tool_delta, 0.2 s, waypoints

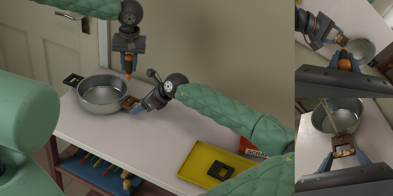R 8 925 1109, -59 73 34, 50 0 87, 66. L -33 766 1131, 0 100 0, -99 0 10, 28. Base. Camera 972, 3 62 78, 100 -4 0

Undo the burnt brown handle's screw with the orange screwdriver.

R500500500500500500490 L500499501500500556472 B500500500
